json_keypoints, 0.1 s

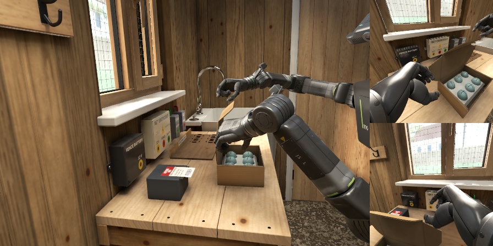R 613 -113 1081, 35 71 -61, 90 -7 44, 18, tips 15 24 124, 15 71 125, 7 43 74, -10 40 66, -21 39 59. L 550 223 977, -2 -62 -79, -94 27 -19, 33, tips 16 -23 125, 21 -70 125, 4 -71 126, -12 -71 122, -27 -73 110. Base. Camera 512 968 1209, 24 -95 -21, -97 -24 -5
{"right": {"points": [571.3, -198.4, 1153.6, 596.3, -111.7, 1072.3, 630.6, -114.3, 1089.1], "thumb": [15.4, 23.7, 123.9], "index": [14.9, 70.9, 125.3], "middle": [6.6, 43.2, 73.9], "ring": [-10.1, 40.2, 66.2], "little": [-21.5, 38.8, 59.4]}, "left": {"points": [551.7, 296.9, 1071.3, 524.8, 229.8, 971.9, 574.5, 215.5, 982.1], "thumb": [15.6, -22.7, 124.7], "index": [21.1, -70.1, 125.1], "middle": [4.1, -70.9, 125.8], "ring": [-12.4, -70.7, 121.6], "little": [-27.5, -73.2, 109.6]}, "base": [0.0, 0.0, 0.000]}

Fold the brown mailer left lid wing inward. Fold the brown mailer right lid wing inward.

{"right": {"points": [591.8, -229.4, 1131.0, 599.9, -136.3, 1053.3, 636.6, -138.0, 1064.6], "thumb": [15.5, 23.8, 123.9], "index": [14.8, 70.5, 125.2], "middle": [6.6, 43.4, 73.7], "little": [-21.3, 38.6, 59.3]}, "left": {"points": [567.5, 316.6, 1078.9, 541.0, 235.5, 990.5, 592.8, 227.2, 998.6], "middle": [4.1, -71.0, 125.8], "ring": [-12.4, -70.2, 121.7], "little": [-27.4, -73.4, 109.6]}, "base": [0.0, 0.1, 0.000]}
